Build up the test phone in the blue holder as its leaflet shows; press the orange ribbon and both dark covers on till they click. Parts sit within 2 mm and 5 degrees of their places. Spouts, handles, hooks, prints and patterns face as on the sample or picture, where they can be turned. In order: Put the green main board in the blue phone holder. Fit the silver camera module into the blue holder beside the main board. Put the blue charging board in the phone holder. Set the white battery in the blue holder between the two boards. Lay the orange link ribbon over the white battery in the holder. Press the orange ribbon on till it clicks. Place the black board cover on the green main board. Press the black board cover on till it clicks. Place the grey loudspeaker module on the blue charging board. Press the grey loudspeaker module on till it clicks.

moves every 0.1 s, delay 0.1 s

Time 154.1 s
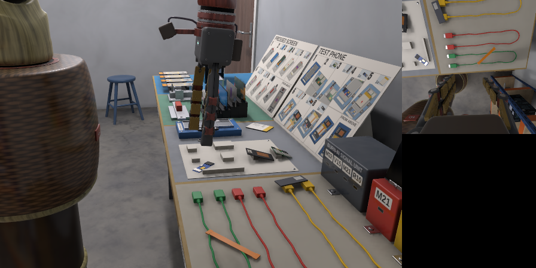C520 R502555409489599497513499401068e447404439

R529513540500498504500
R529514540500499504500
R529513541500499505500
R529513541500498505500
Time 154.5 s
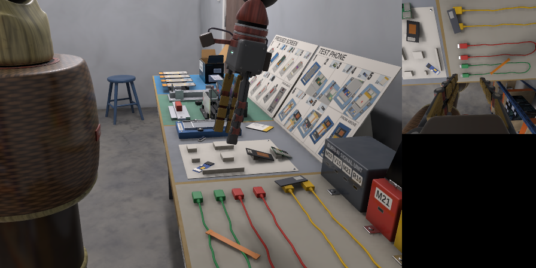C520 R515561426481598496516499401058e461412446

R529514541500498505500
R529514540500498505500
R529513540500499505500
R529513540500499504500
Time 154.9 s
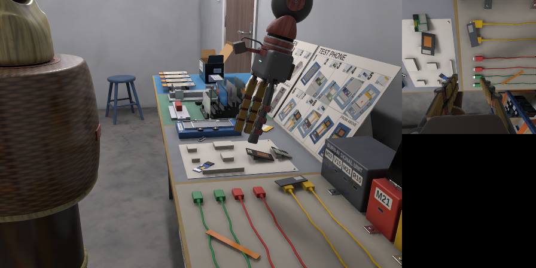C520 R528568444472596494519500402058e474423456

R529513540501498504500
R528514540501498505500
R529514540500499505500
R529514540500499504500
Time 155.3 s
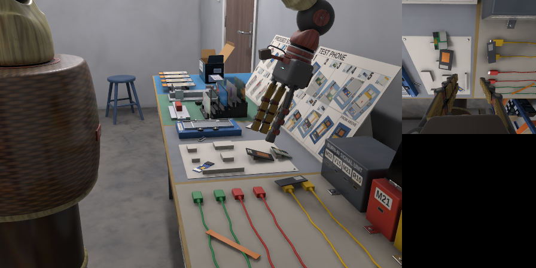C520 R541574462465593494521501402058e485437466

R529514539500499504500
R528515538500499503500
R525517535501499502500
R521518529
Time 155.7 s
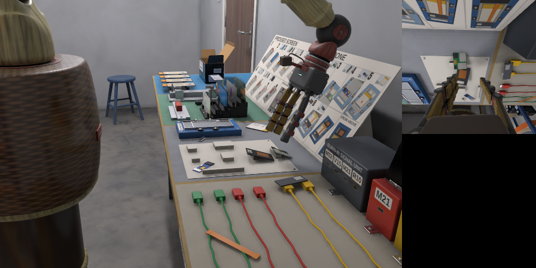C520 R554581479459591492522502402058e494456476

R514517519
R507515510
R503509503500500499500
R500503499
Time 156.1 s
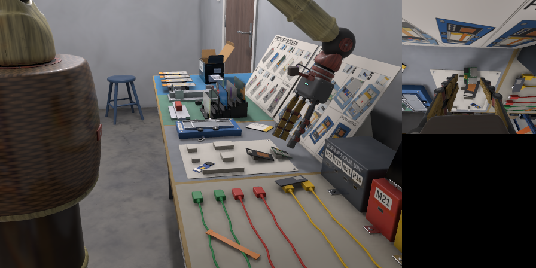C520 R559589487458591493523502403058e498471481

hold
hold
hold
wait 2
R497497498
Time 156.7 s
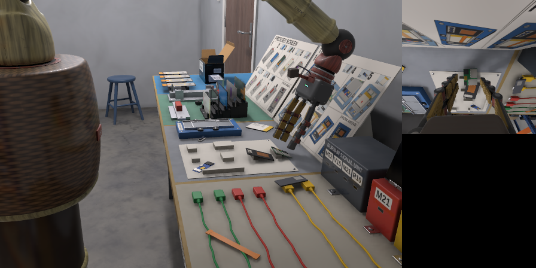C520 R560589487459591492523502403058e498472481

hold
hold
hold
R499498499
hold
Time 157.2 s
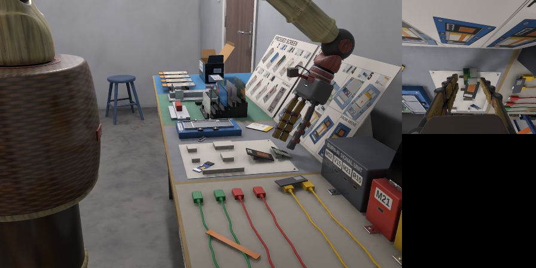C520 R559589486459591492523502403058e498471481

R497502497
R495506496
R494509496500500499500
R494509497
R494508497
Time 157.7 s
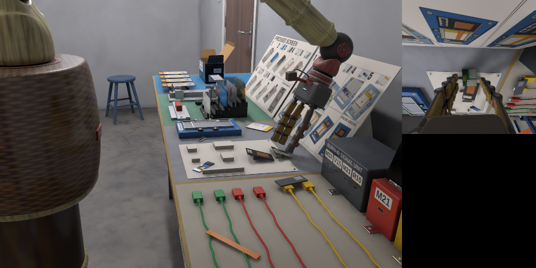C520 R558592486459591492523502403058e498472481

R495506498
R497503499
R498500499
hold
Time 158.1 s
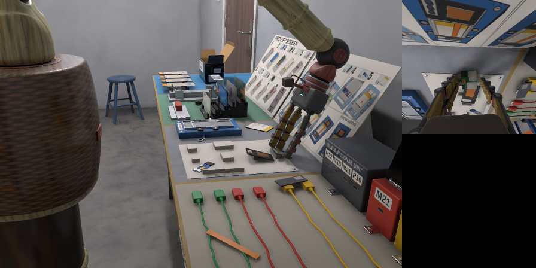C520 R557595485459591492523502403058e498473481

hold
R498498499500500499476
hold
hold
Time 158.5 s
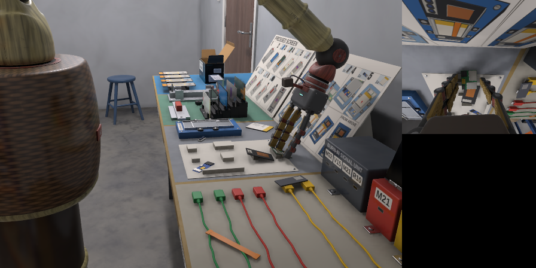C520 R557595485460591492523502403058e497472480

hold
hold
hold
hold
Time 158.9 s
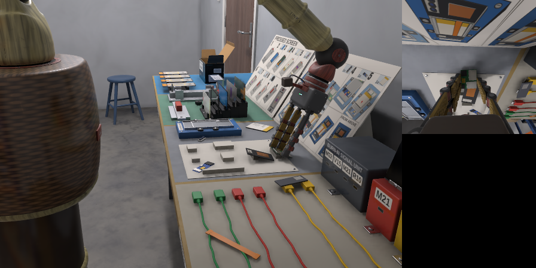C520 R557595485460591492523502403042e497472481

hold
hold
hold
R502493499
R505486500
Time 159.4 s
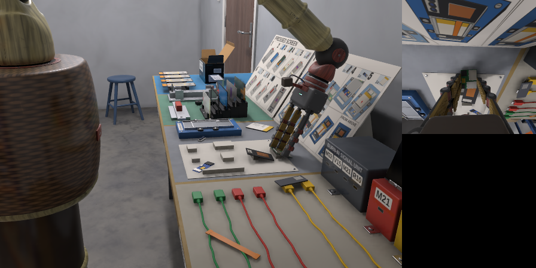C520 R557595485460591492523502403041e497472481

R507473501501498500500
R505466503503495499500
R493470513506486497500
R479480525510478495500
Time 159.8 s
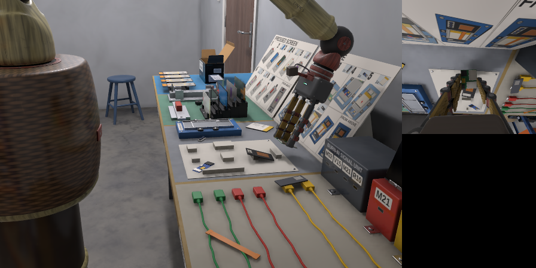C520 R560586486461592493526503404041e497466481

R472489532511472494500
R473493532511470494500
R473497531511470494500
R474498531511470493500
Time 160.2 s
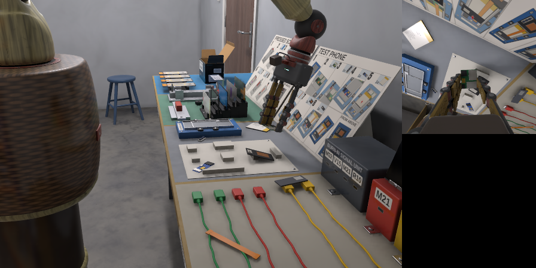C520 R550581498472596493561513422041e489448487

R473498531510469493500
R473498531508469493500
R473498531507469493500
R473498531506469492500
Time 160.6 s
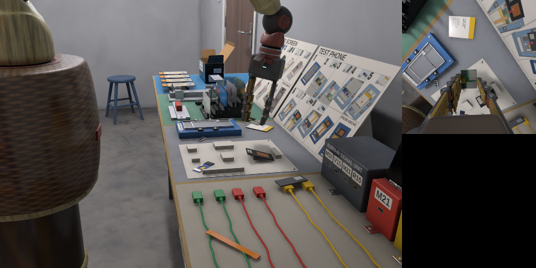C520 R538581512485599497591513460041e479436494

R472499532505469492500
R472499532504471493500
R473501530502479495500
R477503526501487497500
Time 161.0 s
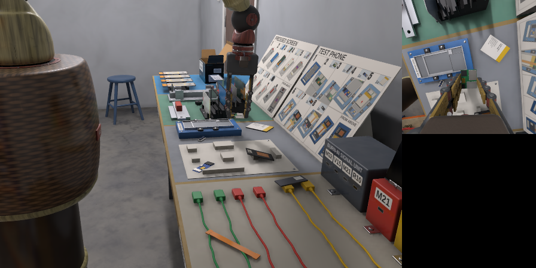C520 R527581527497600499600503505041e469428502

R484506518501494499500
R490507509
R495504503
R498500500
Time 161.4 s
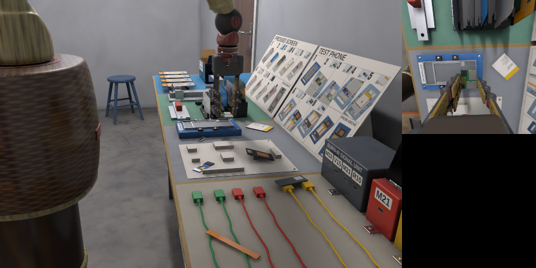C520 R519584535500600500599500517041e466428508

hold
hold
R499505499
R500512499
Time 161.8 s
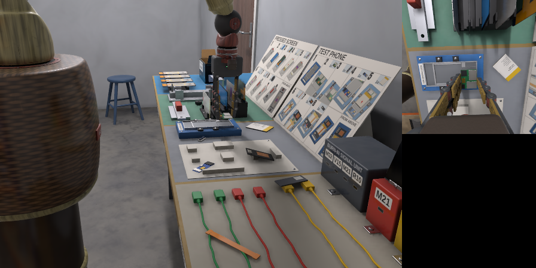C520 R519585535500600500599500517041e466429508

R500514499
R500510499
R499504499
hold
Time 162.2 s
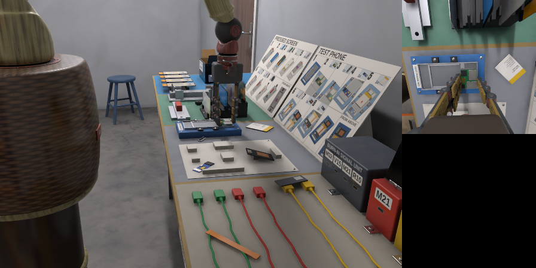C520 R519590536499600500599501517041e468433509

hold
hold
R498498498
hold
hold
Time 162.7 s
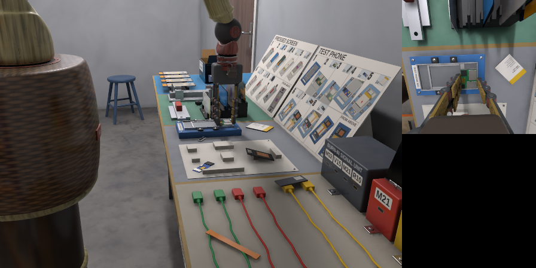C520 R519590536500600500599500516041e468433509

hold
hold
R499500498
hold
hold
R499500498500500499510
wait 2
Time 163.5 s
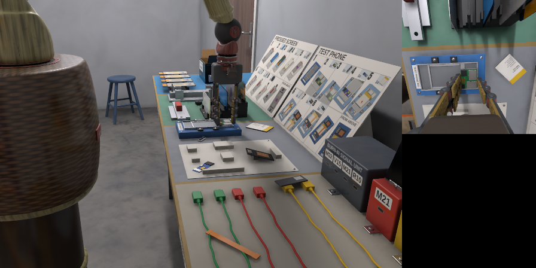C520 R519590535500600500599500516041e468433509

R499500498500500500500
hold
hold
hold
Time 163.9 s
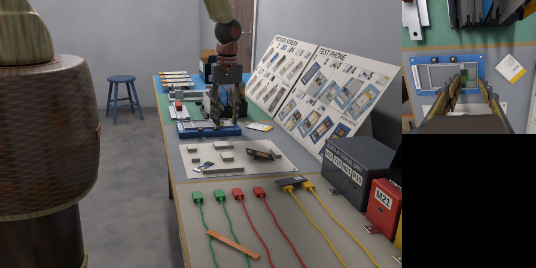C520 R519591536500600500599500516051e468433509

hold
R499496498
R499491498
R499490499
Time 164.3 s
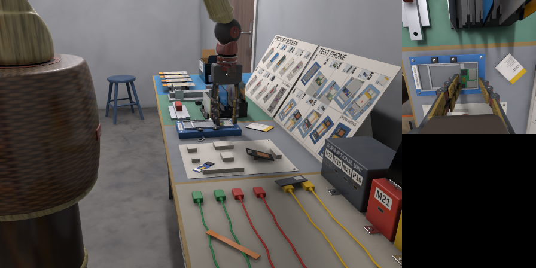C520 R519590535500600500599500516050e468433509

R499493500
hold
hold
hold
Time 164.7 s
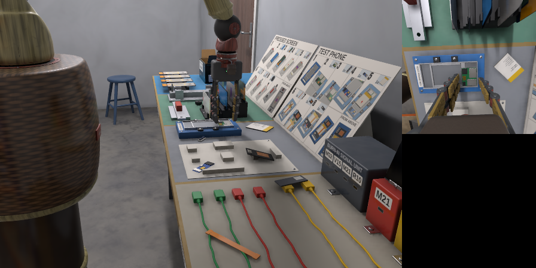C520 R519588535500600500599500516051e467431509

hold
R497491496500502500469
R494485493500506500500
R492486491500517500500
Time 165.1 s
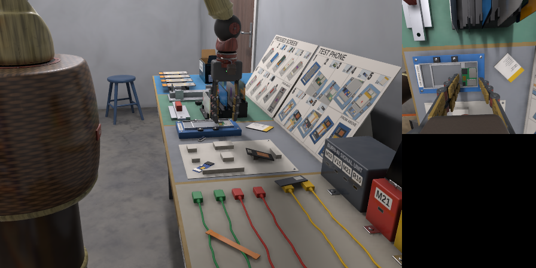C520 R519587535500600500599500515051e467430508

R490491490500528500500
R491495490500533500500
R493496492500535500500
R493497493500535500500
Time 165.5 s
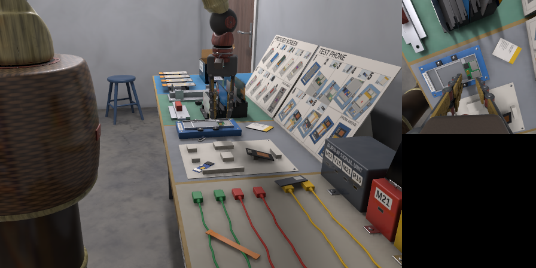C520 R515583531500600500598500479031e464426506

R494497494500535500500
R493497493500536500500
R493498492500536500500
R493498493500535500500
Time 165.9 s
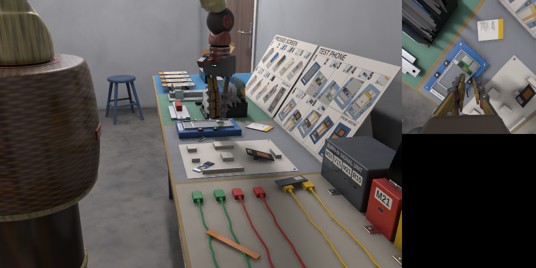C520 R513583529500600500574500433020e463424504

R494498493500535500500
R494498493500535500500
R493498493500535500500
R493498494500535500500
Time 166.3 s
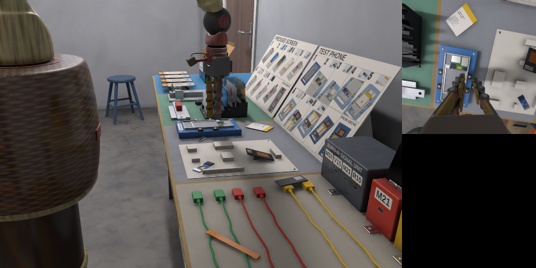C520 R511583526500600500530500405020e462423503

R493498494500536500500
R493498493500536500500
R493499493500535500500
R493499493500535500500
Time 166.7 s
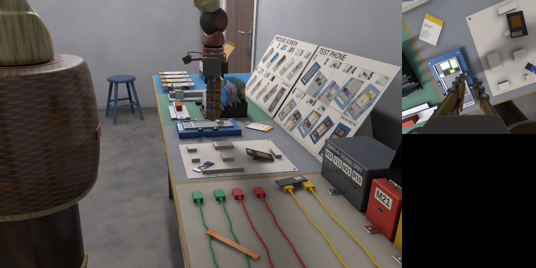C520 R508583524500600500477500403020e461422502

R494499493500535500500
R494499493500535500500
R493499493500535500500
R493499493500536500500
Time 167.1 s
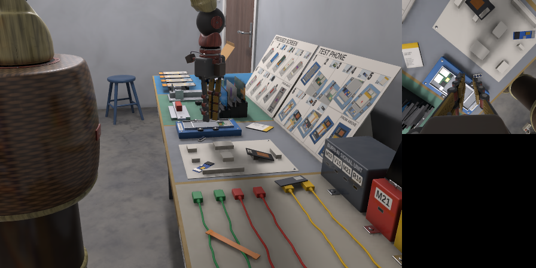C520 R506583521500600500432500427020e460421501

R494500493500536500500
R494501493500535500500
R493501494500535500500
R493501494500535500500
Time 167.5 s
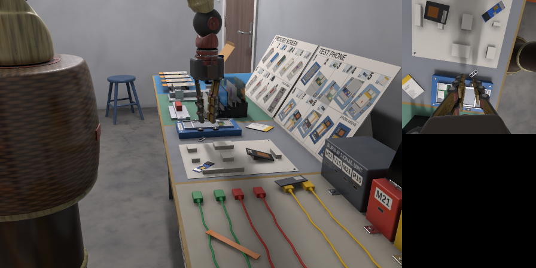C520 R503584518500600500404500472020e460421499

R493502493500535500500
R494503493500535500500
R494505494500534500500
R495509495500528499500
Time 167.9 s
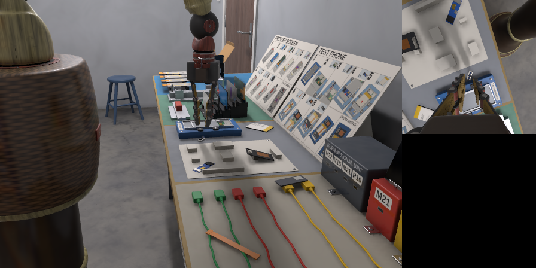C520 R501585516500600500403500524020e460421498

R496511496500520499500
R498507497500511500500
hold
R499498499
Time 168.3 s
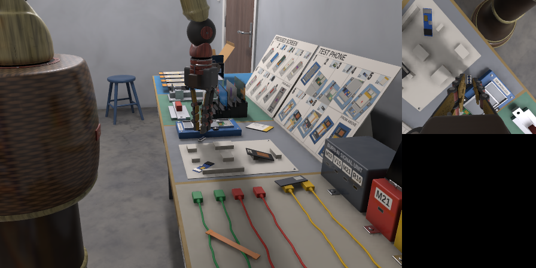C520 R499590515500600500415500553020e462424499

hold
R499499499
R499504500
R499509500
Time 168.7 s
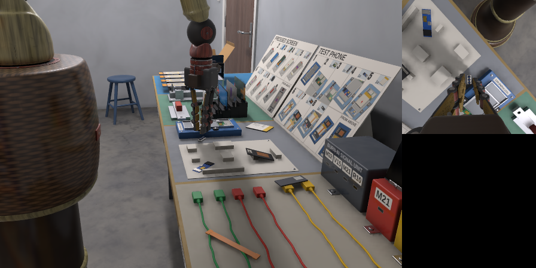C520 R499590515500600500415500553020e462424499

R499513500
R500514500
R499511500
R499507499
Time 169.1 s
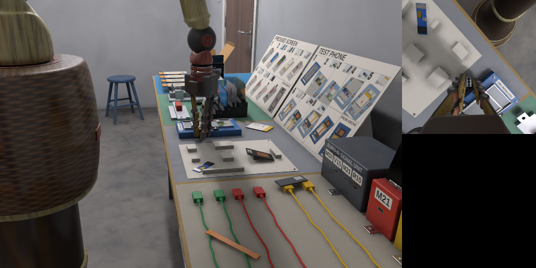C520 R499596515500600500415500553020e465428500

hold
hold
R499500499
hold
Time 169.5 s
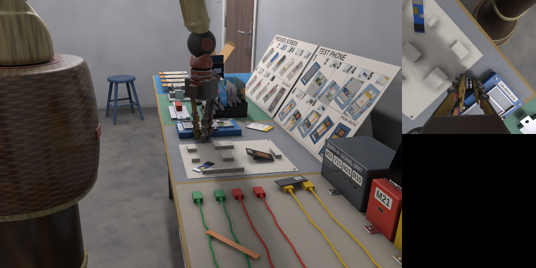C520 R499597515500600500415500553020e465430501

R499500499500500500489
hold
hold
hold
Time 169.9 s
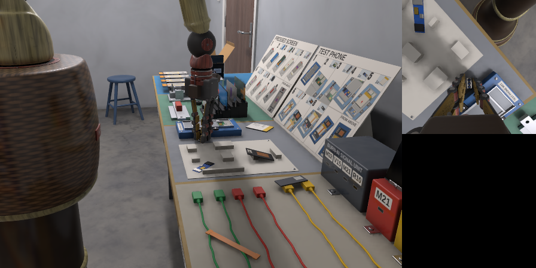C520 R499598515500600500415500553019e465430501

hold
hold
hold
hold
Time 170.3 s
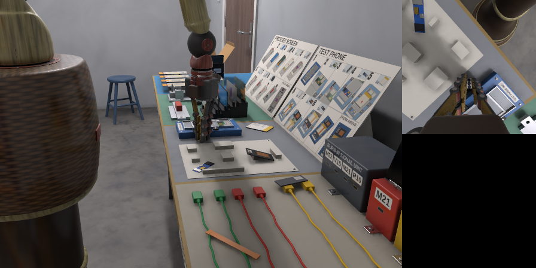C520 R500598515500600500415500553012e465430501

R498493499
R498485499501499500500
R499475499500494500500
R500470500500488500500
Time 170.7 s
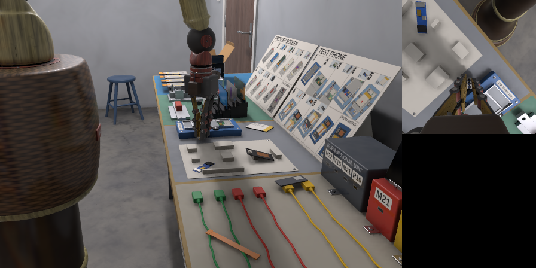C520 R499594515500600500414500551012e464428500

R503472503500479500500
R505480507500471500500
R507489511500467501500
R509494514500466501500
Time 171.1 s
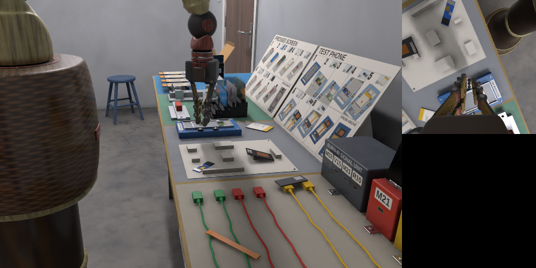C520 R501584517501600500402500519012e459420499

R510496514500467500500
R510496513501467499500
R509497513501467500500
R509497514500467500500
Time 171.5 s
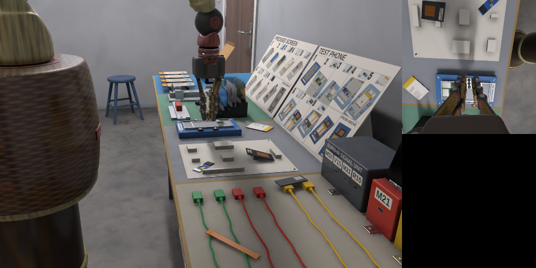C520 R505583524500600500405500469012e460421502

R510498515500467500500
R509498514501467500500
R509498514501467499500
R509498514501467499500
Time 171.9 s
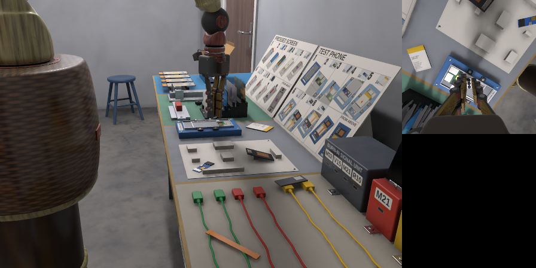C520 R510583530500600500431500428012e461423505

R510499514500467500500
R510499514500467500500
R510499514500467500500
R510500515501467500500
